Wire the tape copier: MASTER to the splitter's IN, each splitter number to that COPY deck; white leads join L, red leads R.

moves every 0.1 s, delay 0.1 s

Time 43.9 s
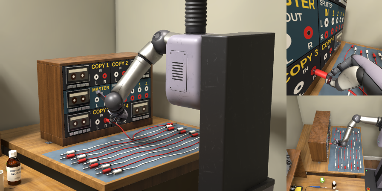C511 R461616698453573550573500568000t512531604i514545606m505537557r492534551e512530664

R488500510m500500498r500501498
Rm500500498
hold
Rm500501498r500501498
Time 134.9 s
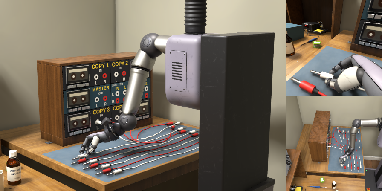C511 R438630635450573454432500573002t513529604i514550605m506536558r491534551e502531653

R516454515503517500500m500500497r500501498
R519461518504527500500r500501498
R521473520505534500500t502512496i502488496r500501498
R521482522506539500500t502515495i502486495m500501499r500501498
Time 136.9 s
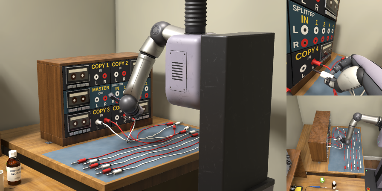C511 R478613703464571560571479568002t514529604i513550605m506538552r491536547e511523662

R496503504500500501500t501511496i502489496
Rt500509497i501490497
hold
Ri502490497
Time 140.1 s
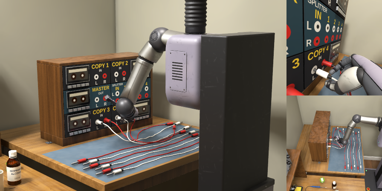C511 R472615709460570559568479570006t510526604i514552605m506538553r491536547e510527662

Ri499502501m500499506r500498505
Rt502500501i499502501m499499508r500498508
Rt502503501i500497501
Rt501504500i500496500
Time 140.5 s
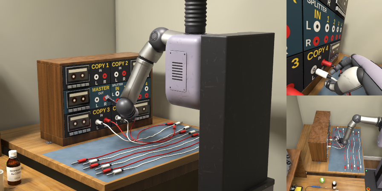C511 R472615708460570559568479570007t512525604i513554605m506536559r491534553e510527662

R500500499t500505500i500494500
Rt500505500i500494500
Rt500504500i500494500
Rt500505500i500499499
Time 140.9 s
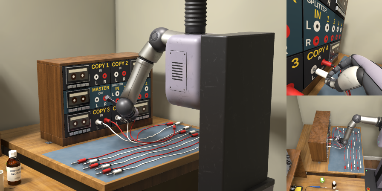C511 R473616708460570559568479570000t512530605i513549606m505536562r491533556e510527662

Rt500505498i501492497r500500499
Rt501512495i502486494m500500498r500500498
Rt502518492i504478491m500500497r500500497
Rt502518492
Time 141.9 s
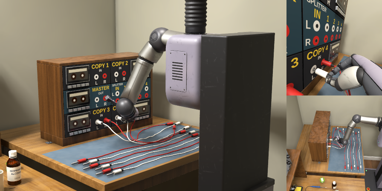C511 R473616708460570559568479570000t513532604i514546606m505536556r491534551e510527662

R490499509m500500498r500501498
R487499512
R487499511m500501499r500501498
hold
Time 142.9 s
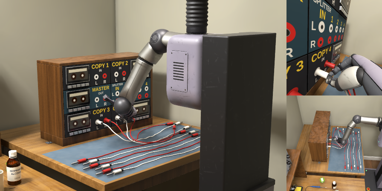C511 R471615711461570559568479570000t511532604i514546606m505538553r491536547e510529662

R500500498t502496500i500504499m500498504r500498505
R501498496t501489500i498511499m500499508r501497506
R505491490t501488501i499512500r500499505
R513483484500499499500i499510500r500500504
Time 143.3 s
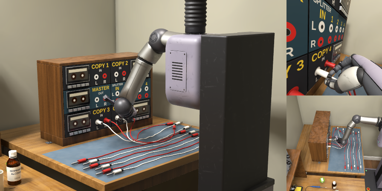C511 R470615710460570559568479570006t513526604i513553605m505536559r492533552e510528662

R525479486498495491500t500497500i500503500m500500502
R536480494495490482500m500500501
R542486506493486473500
R544493516491483468500
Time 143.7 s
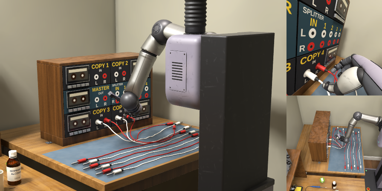C511 R478610707465576555561474575014t513521604i513559605m505536562r492533555e513520662

R543499522491481465500
R542502526491480464500
R539503528491480463500
R537503531491481463500
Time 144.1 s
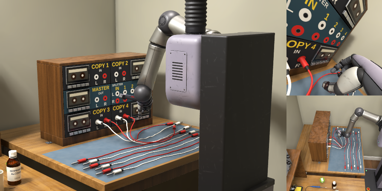C511 R493610714486590541532464588014t513521604i513559605m505536562r492533555e519512664

R534503534491481463500
R532503536491480464500
R529503539491480464500
R526504541491480464500
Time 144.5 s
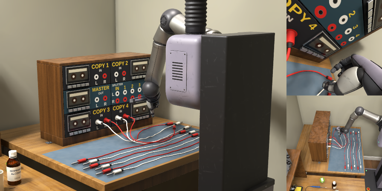C511 R505612724516593532498468595014t513521604i513559605m505536562r492533555e521510664

R524504542491480463500
R523506543491480464500
R523513543491481465500
R523521540492483469500
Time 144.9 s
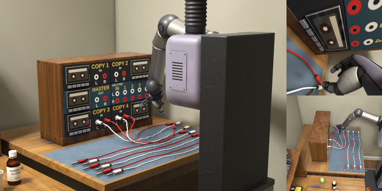C511 R514613738545584529468485593014t513521604i513559605m505536562r492533555e518515665

R520527530495487478500
R516528518497492487500
R509521507
hold
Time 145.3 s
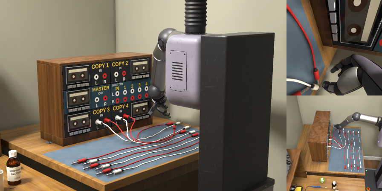C511 R521622748560574531454500589014t513521604i513559605m505536562r492533555e518528668

hold
hold
hold
R500508501
R500516503501501500500
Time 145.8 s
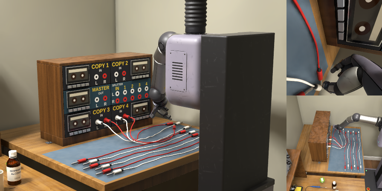C511 R521624748560573531453501588014t513521604i513559605m505536562r492533555e519531669

R501522503
R500521502
R500514500
hold
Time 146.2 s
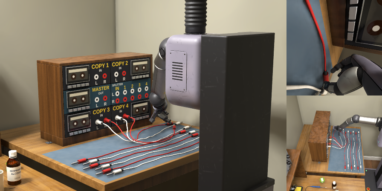C511 R521629749561573531454500589014t513521604i513559605m505536562r492533555e520538670

hold
hold
Rt500505499i500496499
Rt501510498i501492498m500500498r500500498
R500500499t501510498i501491498m500500497
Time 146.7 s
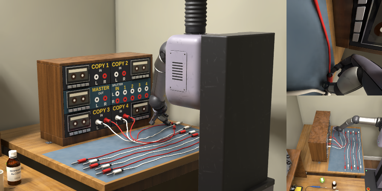C511 R521631749561573531454500589013t512521604i513558605m505536562r492533555e520540670

R500500499t501508498i501493499r500500497
Rt501505499i501495499m500500497
R500501499t501506499i501494499r500500498
Rt501508497i501491497m500500497r500500498
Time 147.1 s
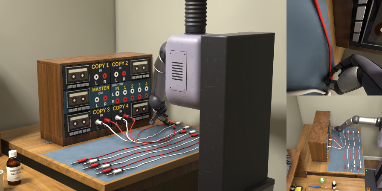C511 R521631749561573532454500589003t513529603i514552604m505536559r492533552e520540670

Rt501511496i501489496r500500498
R500494498t502513495i502487495m500500497r500500498
R500482497t502515494i503485494r500501498
R498466492500496501500t501512495i502487495m500500498r500501498
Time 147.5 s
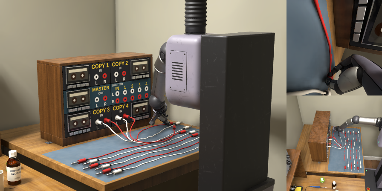C511 R521631749561573532454500589001t513530603i513551604m505536556r492534550e520540670

R496451484501490501500t500505498i500494498m500501498r500501498
R496449478501483502500t501503499i500495499e507434495
R497456475500476503500i501496499m500501499r500501499e530437505
R496467476500470504500t501507498i501493498e552447514
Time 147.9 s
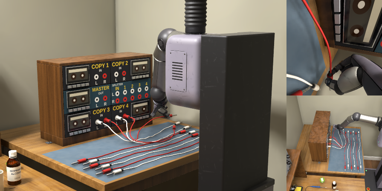C511 R520619746557573537447499585003t513529603i513551604m505537553r492535548e519526668

R494474477500464505500t501510497i501490497r500501499
R491476477500460506500t501512496i502488496
R491476477501458506500t501514495i502486494
R492477476501457506500t502516494i503484493
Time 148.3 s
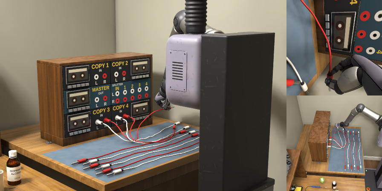C511 R519610740538575554421496561002t513529603i513551604m505538553r491536547e536510672

R493477477501457506500t502517493i503483492
R494478479501458506500t502520492i503481492
R496482483501465505500
R498486487502472503500
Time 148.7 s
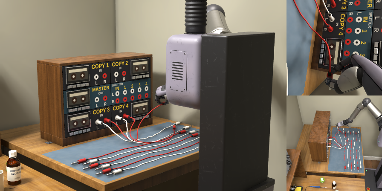C511 R515603733504577564402489519002t513530603i516550604m505538553r491536546e564507674

R499489490502478502500
R499490493502482502500t507518492e552535491
R500490494502483502500e528518494
R499488492502477503500t509515495i497484493e489486500
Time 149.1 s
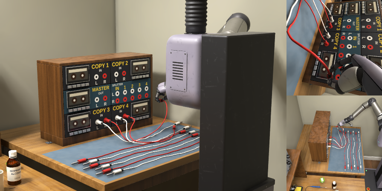C511 R513598729483576563401485491000t509532602i520549604m505538553r491536546e585516672

R496484487502468504500t509507498i495491496e462468504
R491483483500460504500t509505499i495493497e451469507
R488485484499458503500t507507498i498494498
R482494494499464502500t503511496i501492497
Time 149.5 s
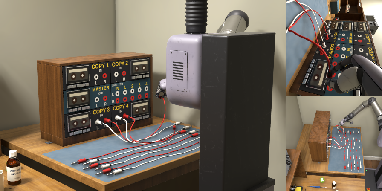C511 R512594727462572558409482463003t515529604i514550604m505538553r491536546e580510672

R476504504499473502500t500513495i502490496
R473512512500484502500t498507498i501494498
R474514514500492501500t498508498i501493498
R482510510t498507498i501493498
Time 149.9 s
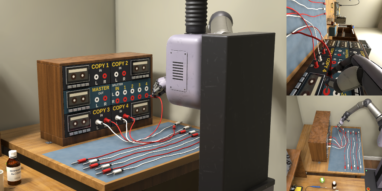C511 R505593726443572541427479435002t517529603i513551604m505538553r491536546e566514677

R490505505t499508498i501492498
hold
hold
Rt499509497i501491497
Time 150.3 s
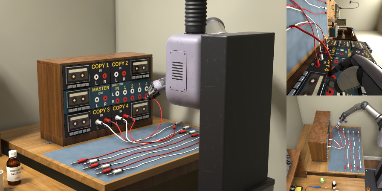C511 R500596729442572539429479433002t515529604i513551605m505538553r491536546e561519679

hold
R500499500501498501500
R500498501503493502500
R499498504504490503500
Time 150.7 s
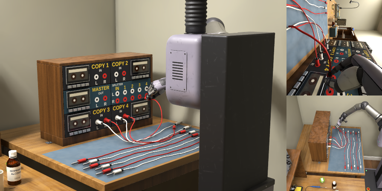C511 R500596729442571539429479433002t514529604i513551605m505538552r491536546e561519679

R497499506504489504500
R494499509503491503500
R491499510
R488499511
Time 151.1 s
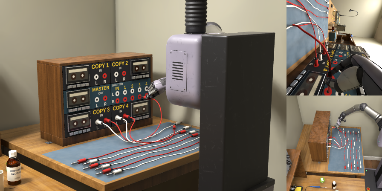C511 R499596731435568535437479425002t514529604i513551605m505538552r491536546e558524680

R487500511
R490500509
R492499506t498509497i502489496
Rt497512496i502486495
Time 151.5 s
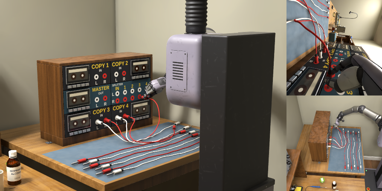C511 R496596735434567534439480423002t515530604i513551605m505538552r491536546e554529680

Rt498514495i503485494
Rt498516494i503483493
Rt499518493i504480492
Rt499514495i503484494
Rt499505498i501495498
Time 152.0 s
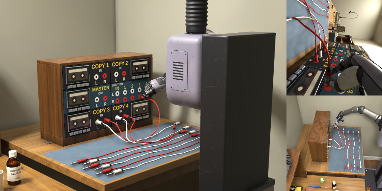C511 R496596735434567534439480423000t515531604i513550604m505538552r491536546e553530680

Rt500499500i500501500
Rt500498500i500502500
Rt500497500i500503500
Rt500496500i500504500
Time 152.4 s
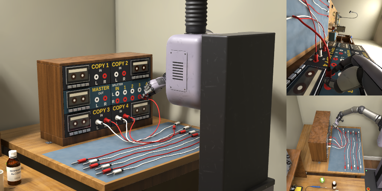C511 R495596736434567534439480423004t515528604i514553605m505538553r491536546e553530680

Rt500496500
Rt500496500i500501500m500500501r500499501
Rt499496500i500501500m500499505r500499504
Rt498496501i499502501m500500505r500499505
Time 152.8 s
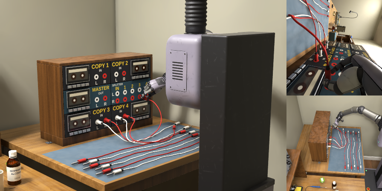C511 R495596736434567534439480423010t515524604i513556605m505537553r492535547e552530680

Rm500500505r500500505
Ri499502500m500500505r500499505
Rt499499500
hold
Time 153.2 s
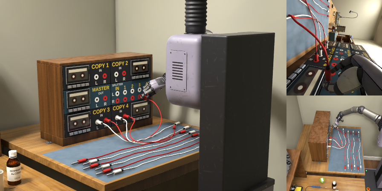C511 R495596736434567534439480423015t513520605i512558605m505537560r492534554e553530680

Rm500500502r500500501
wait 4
R500498498
hold
hold
hold
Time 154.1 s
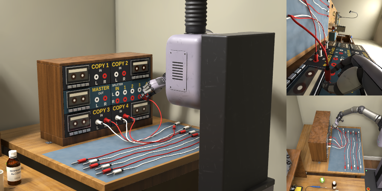C511 R495596736434567534439480423015t513520605i512559605m505537562r492534555e553530680

hold
R504501493499504500500
R509502487499508499500
R513504482498511499500e527475497
R514503481498511499500
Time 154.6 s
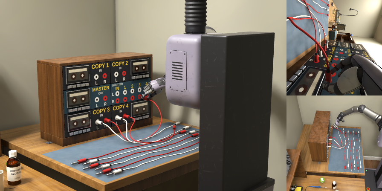C511 R496597734436568537435479427015t513520605i512559605m505537562r492534555e555527680

R510503486
R505501491499504499500
hold
hold
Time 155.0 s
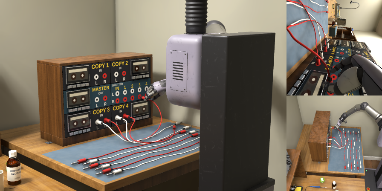C511 R500598730440569541430479432015t513520605i512559605m505537562r492534555e562521679

hold
R500499499
Rt500505500i500496500
hold
Rt500505500i500496500
R499499499t500504500i501496500
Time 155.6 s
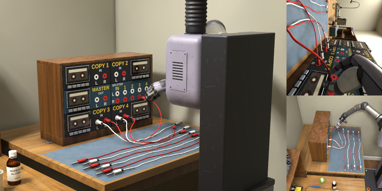C511 R500598730440569541429479433011t513523605i512556605m505537562r492534555e562521679

Rt500504500i501496500
Rt499504500i500496500
Rt500505500i500496500
Rt500505500i500496500
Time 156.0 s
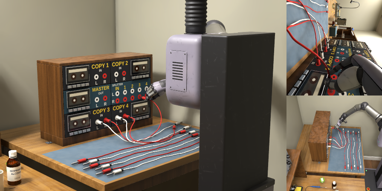C511 R500598730440569541429479433004t513528605i513552605m505537562r492534555e562521679

Rt500505500i500496500
Rt500505500i501496500
R500499499t500503499i500498499
Rt501510496i502491496m500500498r500500499
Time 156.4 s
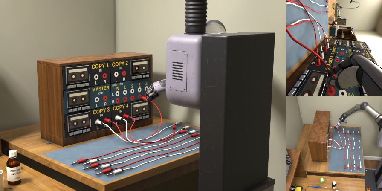C511 R500598730440569541429479433000t513532605i513549606m505537563r492534555e562521679

Rt502518493i503483493m500500497r500500497
Rt502520491i504481492
Rt502519492i503481492m500500497r500500498
Rt502519492r500500498
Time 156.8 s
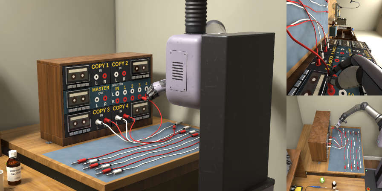C511 R500598730440569541429479433000t513534604i513547605m505537560r492534553e562521679

Rm500500497r500500498
Rr500500498
hold
Rm500500498r500501498
R498498500
R496495502
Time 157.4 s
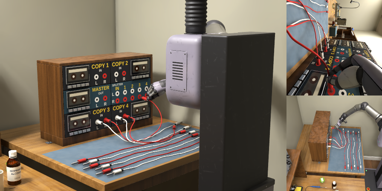C511 R500598730440569541429479433000t513534604i514547605m506537556r492535549e562521679

R492494505m500500498r500501498
R488495510
R484497514
R481499517
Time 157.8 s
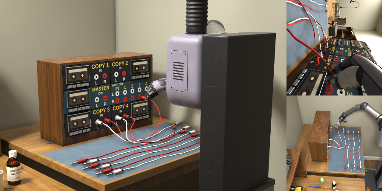C511 R499596731440569541429479433000t515534604i514546605m506537554r492536547e560521679

R482500517t499514495i502486495m500501499
Rt498510497i501491497m500501500r500500501
R483502515t497506498i501494498m500500502r500500502
Rt492506498i502492497m500499503r500499503
